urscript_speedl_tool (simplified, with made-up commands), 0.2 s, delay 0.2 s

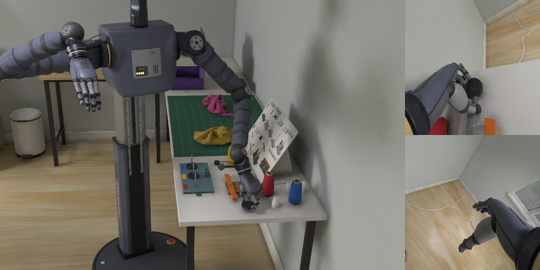R -342 544 1407, 0 100 0, 47 0 -88, 96, tips 15 -12 123, 21 106 124, 4 106 125, -13 107 122, -28 104 102. L 218 1101 1666, 0 100 0, -55 0 83, 31, tips 16 -15 109, 16 -78 108, 6 -44 66, -10 -42 59, -21 -40 54. Base. Camera 1903, 1 42 91, 100 -2 0

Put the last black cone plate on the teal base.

right: speedl(in_tool([0.000, 0.000, 0.000, 0.00, 0.00, 0.00]), a=5)
right: rq_move(0)
right: set_thumb([0.000, 0.000, 0.000])
right: set_index([0.000, 0.000, 0.000])
right: set_middle([0.000, 0.000, 0.000])
right: set_ring([0.000, 0.000, 0.000])
right: set_little([0.000, 0.000, 0.000])
left: speedl(in_tool([0.075, 0.196, -0.061, -0.02, -0.01, 0.10]), a=5)
left: rq_move(212)
left: set_thumb([0.001, -0.011, 0.000])
left: set_index([-0.003, 0.010, 0.000])
left: set_middle([0.000, 0.000, -0.005])
left: set_ring([-0.002, -0.002, -0.007])
left: set_little([0.000, 0.000, 0.000])
set_base([0.000, 0.000, 0.00])
